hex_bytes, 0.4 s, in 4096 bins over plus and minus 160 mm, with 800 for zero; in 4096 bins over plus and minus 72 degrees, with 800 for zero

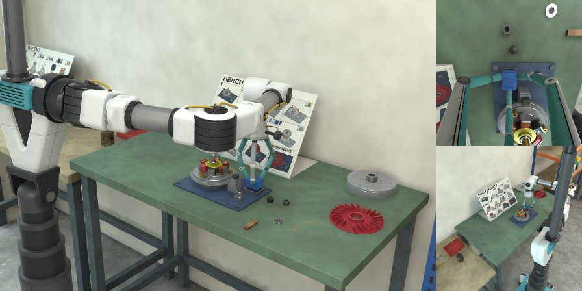R 121 740 1522, 0 100 0, -94 0 -35, 35, tips 0 -24 199, 21 12 199, -20 12 199. Base. Camera 791, 0 38 92, 100 -1 0

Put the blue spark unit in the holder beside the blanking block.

8048178187FE80083AE28800800800800800800800800800800800800
